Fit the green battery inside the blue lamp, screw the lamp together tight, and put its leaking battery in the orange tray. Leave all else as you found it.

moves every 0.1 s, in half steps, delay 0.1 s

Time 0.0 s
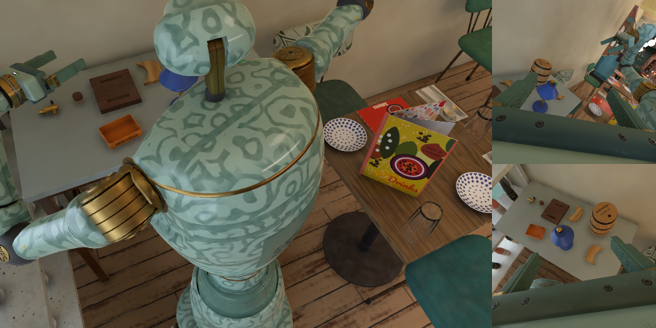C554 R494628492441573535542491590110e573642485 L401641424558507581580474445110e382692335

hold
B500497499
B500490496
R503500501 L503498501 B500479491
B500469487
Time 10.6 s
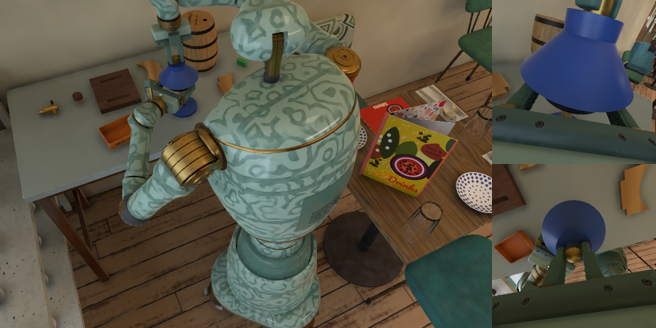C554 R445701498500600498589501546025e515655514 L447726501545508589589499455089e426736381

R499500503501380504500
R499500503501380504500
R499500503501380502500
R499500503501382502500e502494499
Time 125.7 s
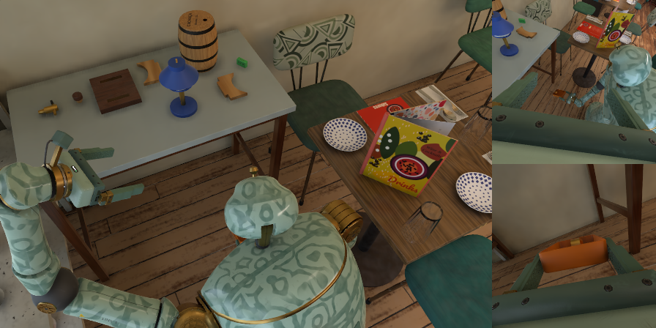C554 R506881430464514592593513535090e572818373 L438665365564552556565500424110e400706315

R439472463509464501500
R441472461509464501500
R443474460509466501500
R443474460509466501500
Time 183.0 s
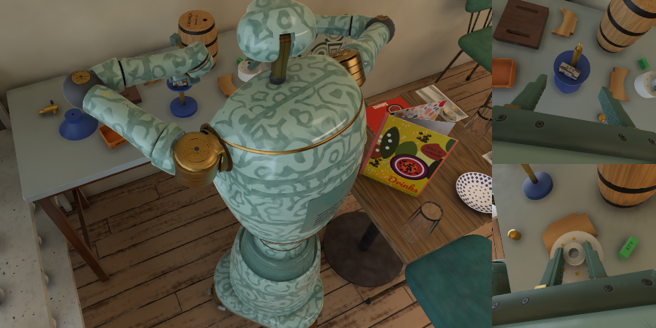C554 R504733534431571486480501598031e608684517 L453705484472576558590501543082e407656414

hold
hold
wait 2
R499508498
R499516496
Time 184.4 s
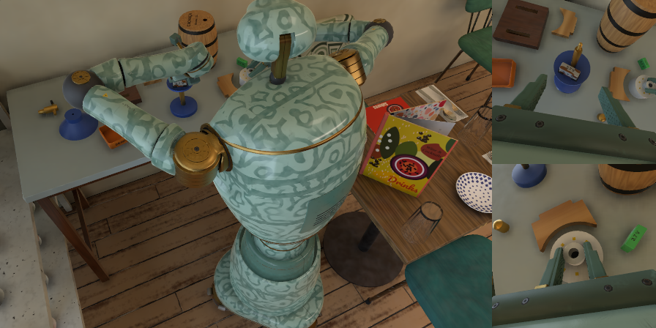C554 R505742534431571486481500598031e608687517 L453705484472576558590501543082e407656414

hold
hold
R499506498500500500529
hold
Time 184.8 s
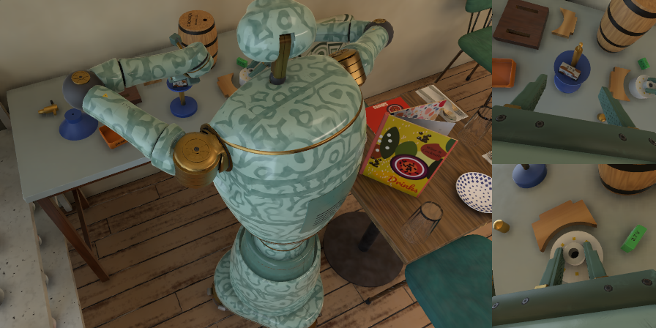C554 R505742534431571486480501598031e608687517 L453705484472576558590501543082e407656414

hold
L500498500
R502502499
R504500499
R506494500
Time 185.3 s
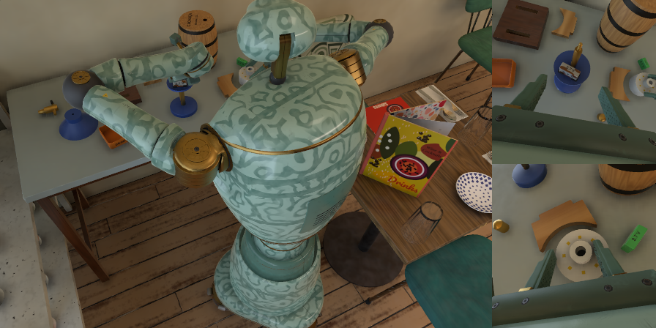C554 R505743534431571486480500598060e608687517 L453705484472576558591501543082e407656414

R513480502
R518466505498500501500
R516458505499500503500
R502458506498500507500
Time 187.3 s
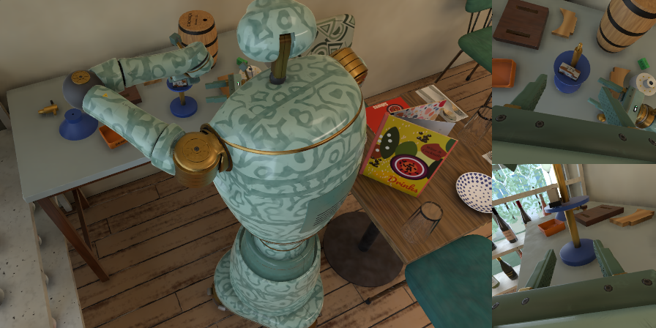C554 R466737500401509491491501600060e592723505 L453705484472576558591501543082e407656414

hold
hold
R485500499 L497500499500506500484
R468500500502500499500 L491502499500514500500
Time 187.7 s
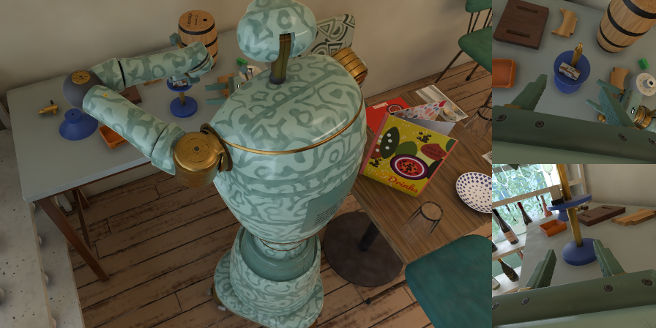C554 R466738499401508491491502600060e592723505 L452705484472576558590501543082e407656414

R445502499 L483504499500524500500
R428504498502500499500 L479508501502532499500
R421506497 L479514507502532499500
R425506495 L481522513500528500500
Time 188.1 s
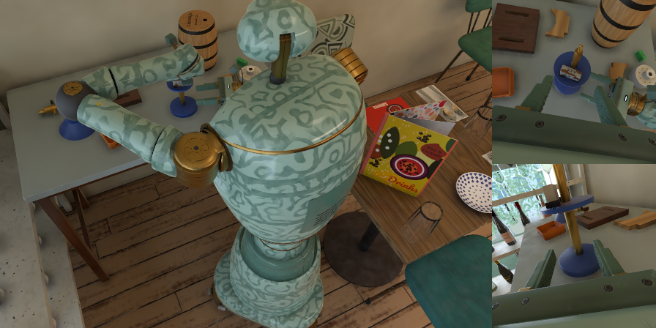C554 R456738499401508491491501600060e582729503 L450706484482576562596500528066e402660407

R439506495 L486536528500518500500
R454504496 L490546539
R470504497 L494546538
R483500499 L495536531500500500500
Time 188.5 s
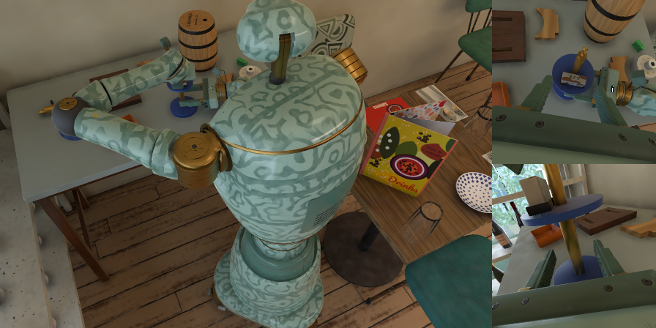C554 R442740498401508491491501600060e569732501 L446713490491576564599500514066e400667404

R493500498 L500524519
L499512511
hold
L500500500
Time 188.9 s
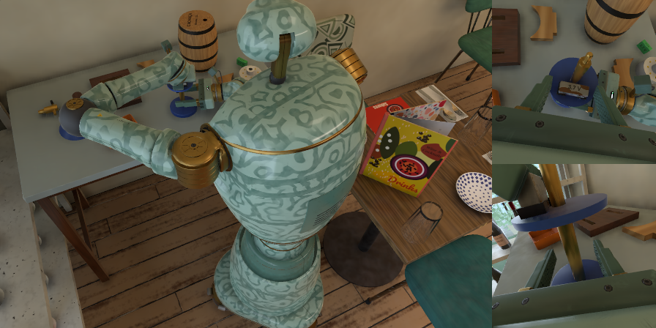C554 R440740498401508491492501600060e567733501 L446719494491576564599500514066e401671407

L502500499
hold
R502498499502500499460 L502498499500500500460
R502498499502500499460 L502498499500500500460
R500498500500500500460 L502498499500500500460
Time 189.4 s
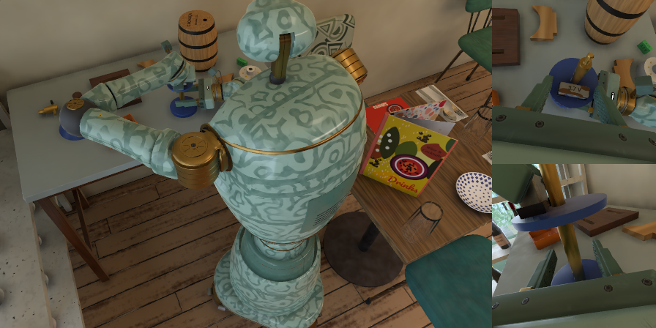C554 R440740498401508492492500600042e567733501 L446720495491576564599500514052e401671407

R500500500500500500480 L500498500500500500490
L500498500500500500490
L500498500500500500490
hold
L500496500
L502492499
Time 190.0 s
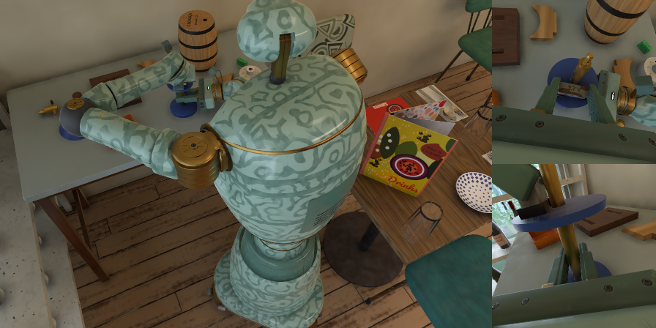C554 R440740498401509492492500600018e567733501 L446719495491577564599500514043e401671407

L502488499
R500500500 L502482499
L502476499
L502472499
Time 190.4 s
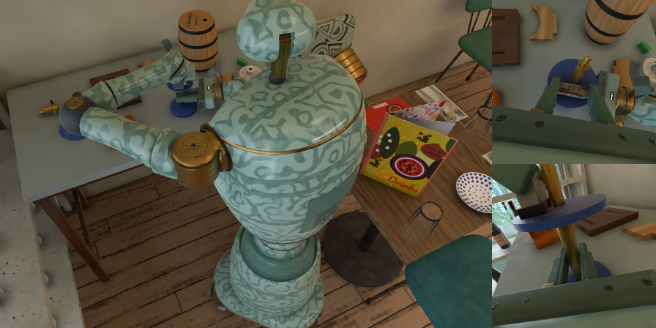C554 R440740499401509492492500600018e567733501 L446718495491577564599500514043e401670407

L501480497
L499484498
L500490500e499488498
hold
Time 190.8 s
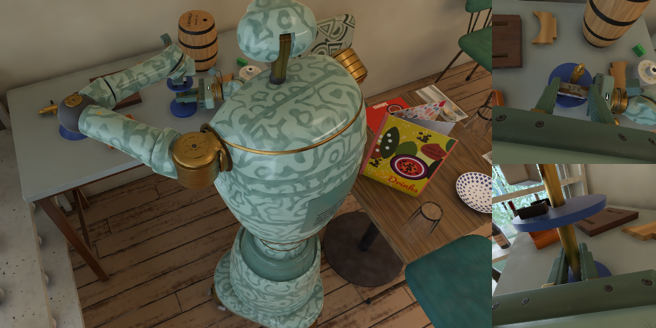C554 R440740499401509492492500600018e567733501 L446713495491576564599500514043e401668407

hold
hold
R500500500500500500540
R500500500500500500540
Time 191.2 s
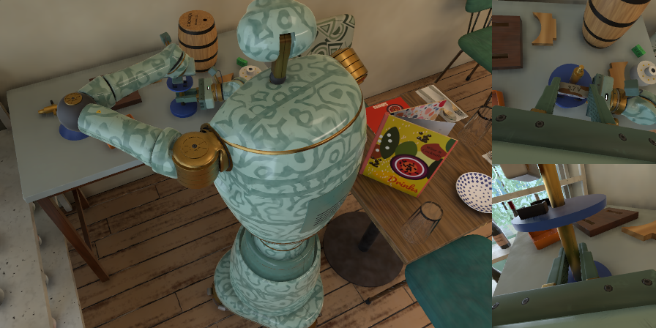C554 R440740499401508492492500600018e567732501 L446713495491576564599500514043e401667407

R500500500500500500540
R500498500500500500516
hold
hold
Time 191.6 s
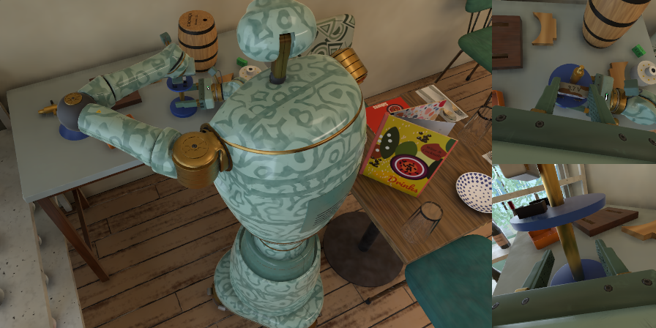C554 R440740499401509492492501600066e567732501 L446713495491576564599500514043e401667407

R502498499 L501498497
R508498499 L502492493
R519498500 L501484485
R540494501 L500474475
R561490505 L493470466
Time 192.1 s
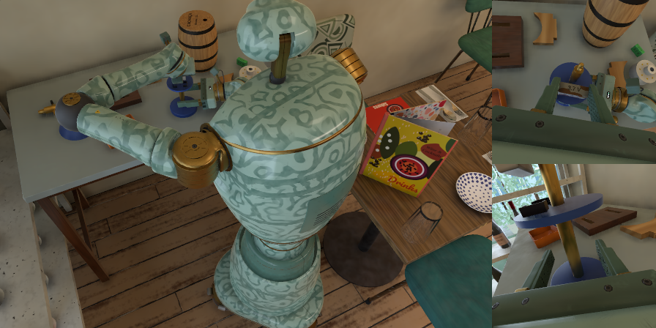C554 R443740499401509492492501600066e568732501 L446711493491576564599500514043e401666406

R572476514501498497500 L477480461500498500500
R570460521504494494500 L455500460500494500500
R559440531507488489500 L433524463500494500500
R547426541510484484500 L417542466500492500500
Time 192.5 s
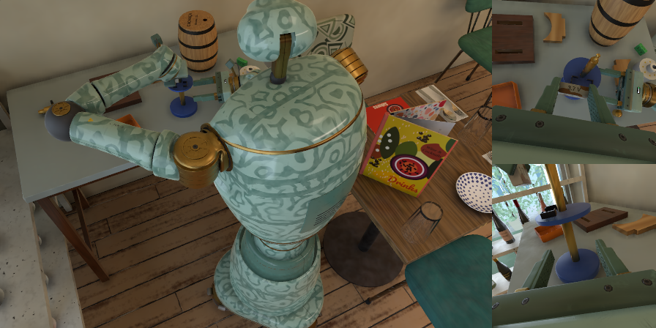C554 R457734502401512489489499599066e582727505 L440709485489576564599500517043e398664397

R540420552510482480500 L412550468500492500500
R540420558513480477500 L411552466501492502500e490526425
R543426562513478477500 L411554466501492502500e496524432
R546436563515476476500 L413556467500492500500e499522439
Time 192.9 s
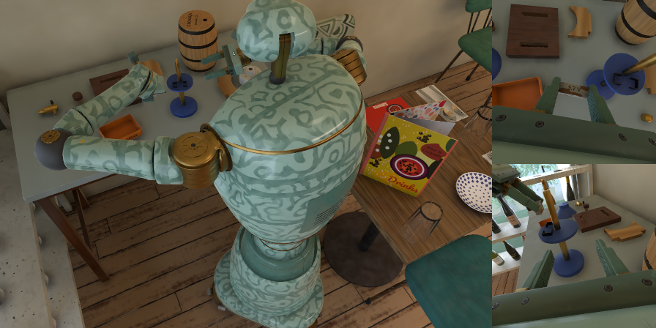C554 R465720512405525480478494597066e589705520 L424718479486576563598500521043e395671382

R547450567515474474500 L416556469500492500500
R548466570515474474500 L419556470500492500500
R551482572515474474500 L424552472500494500500
R553498571517474474500 L433548476500494500500
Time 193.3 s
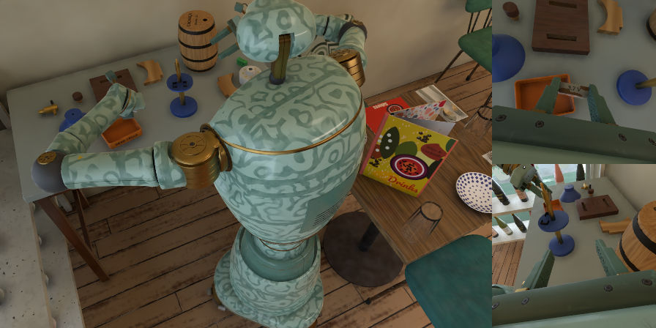C554 R476709527418546466457490590066e590693524 L404731472483576562596500527043e395676370

R551514572516474472500 L452536482
R551526572516476472500 L468522487501496502500
R553536573516476472500 L487510494
R556546574516476472500
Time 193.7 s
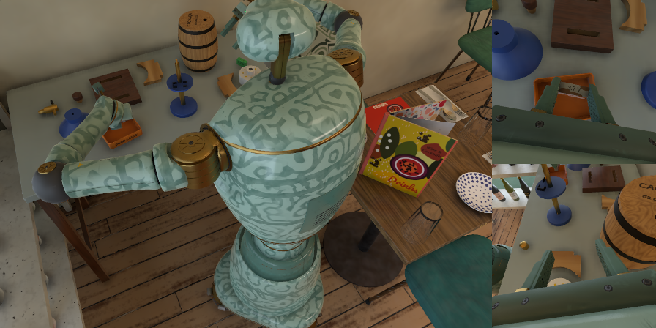C554 R487712541435564459440490579066e585686527 L395738469481576562595500530043e396679365

R553556573516476472500 L500498500
R552564575518476471500
R551566572517476474500
R548564564515478474500
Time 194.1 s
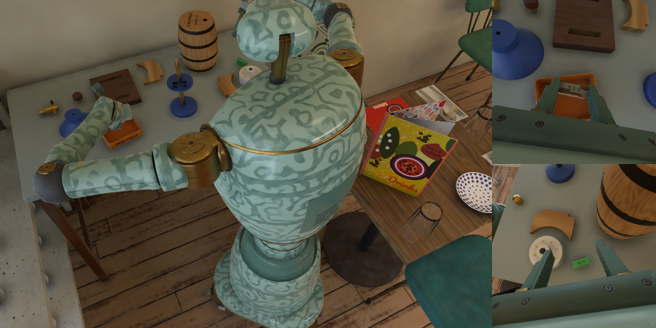C554 R498724556456579457426495567066e576681530 L394738469480576562595500530043e396679365

R537550549512484479500
R523532532510490486500
R511516515
R506506504503498497500
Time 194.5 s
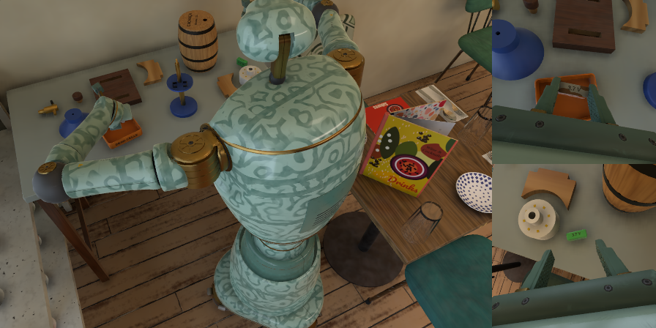C554 R504733565470586459419500559066e565680530 L394738469480576562595500530043e396679365

hold
hold
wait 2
R500500500
hold
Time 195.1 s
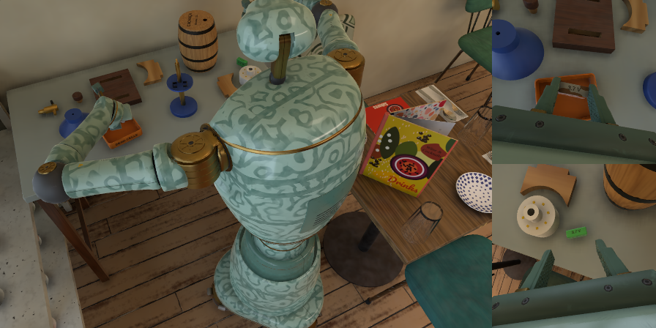C554 R504733565471587459419500558066e564680530 L394738469480576562595500530043e396679365

R500500500
hold
hold
R493512492 L501510497
R484528484498502501500 L499524496
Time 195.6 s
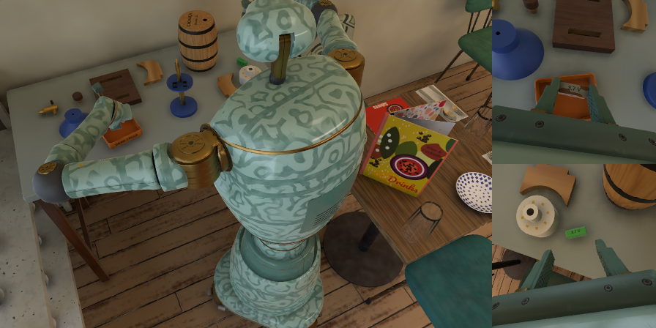C554 R504734565471587459419500558066e564680530 L394738469480576562595500530043e396679365

R475548475 L498540494499502498500
R472558471500502500500 L496546495
R475558470 L499542496
R484546476 L499530498
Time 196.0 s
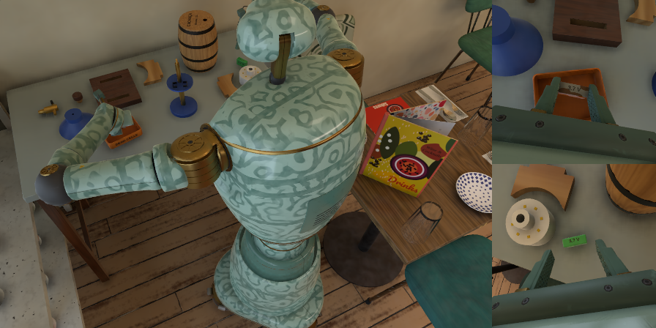C554 R500743561470586459419500559066e563685529 L394746468482576562596500529043e396682365

R491530484 L501518497
R495516491 L499510498
R497506497
L499504498498500501500
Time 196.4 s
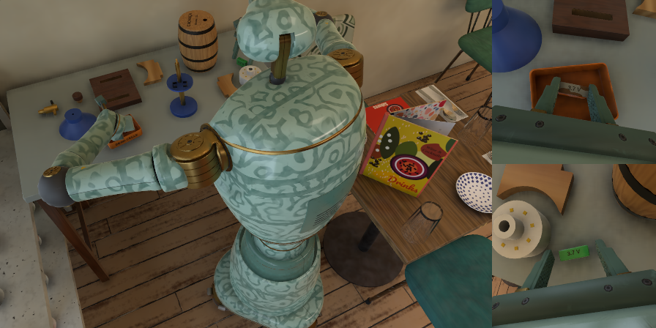C554 R497750558470586459420500559066e563689529 L394750468481576562596500529043e396684366

hold
hold
R501498497500500500460
R500498500500500500460
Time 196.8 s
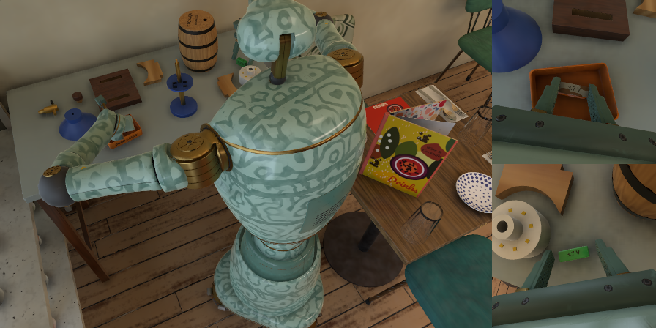C554 R497750558470586459420500559066e562689529 L394750468481576562596500529043e396684366

R500498500500500500460
R500498500500500500490
R500498500500500500490
R500494500500500500490
R499486498
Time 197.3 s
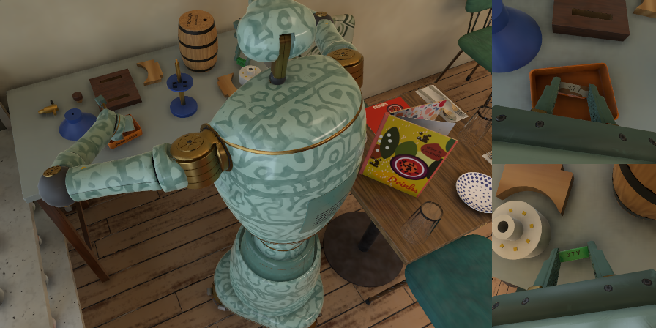C554 R497750558470586459420500560043e562689529 L394750468481576562596500529043e396684366

R498472492499504498500
R491460486501512496500
R480452471503524489500
R470450455505538482500
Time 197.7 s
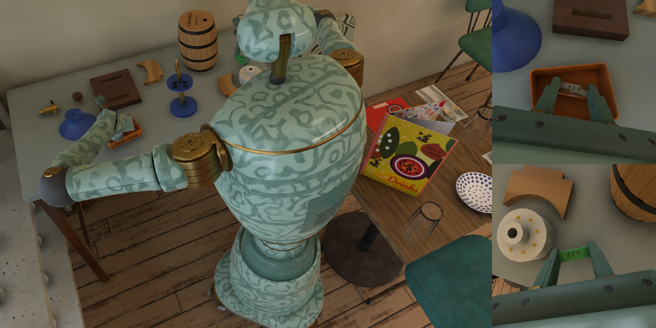C554 R496745556470587461422501562043e565687529 L394750468481576562596500529043e396684366

R462450441506550479500
R455452433508558479500
R453454427508564479500
R450452426508566480500
